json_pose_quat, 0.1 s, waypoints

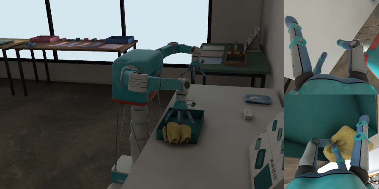R 389 -397 66, 0 -34 -94, 3 -94 34, 0, tips 0 -10 121, 83 0 119, 0 2 124, -75 0 122. L 346 286 118, 3 -57 -82, 6 -82 58, 40, tips 0 26 123, 92 0 112, 0 -27 123, -96 0 108. Base. Camera 699 -1791 781, -33 88 -35, 94 34 -4
{"right": {"position": [0.389, -0.397, 0.066], "rotation": [0.173, 0.985, 0.015, -0.001], "gripper": 0.000, "thumb": [0.000, -0.010, 0.121], "index": [0.083, 0.000, 0.119], "middle": [0.000, 0.002, 0.124], "ring": [-0.075, 0.000, 0.122]}, "left": {"position": [0.346, 0.286, 0.118], "rotation": [0.302, 0.953, 0.034, 0.007], "gripper": 0.040, "thumb": [0.000, 0.026, 0.123], "index": [0.092, 0.000, 0.112], "middle": [0.000, -0.027, 0.123], "ring": [-0.096, 0.000, 0.108]}, "base": [0.000, 0.000, 0.000]}

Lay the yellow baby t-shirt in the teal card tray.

{"right": {"position": [0.388, -0.373, 0.055], "rotation": [0.142, 0.990, 0.014, 0.002], "thumb": [0.000, 0.008, 0.109], "index": [0.085, 0.000, 0.118], "middle": [0.000, -0.029, 0.096], "ring": [-0.076, 0.000, 0.121]}, "left": {"position": [0.345, 0.287, 0.118], "thumb": [0.000, 0.027, 0.123], "index": [0.096, 0.000, 0.108], "ring": [-0.096, 0.000, 0.109]}, "base": [0.000, 0.000, -0.001]}
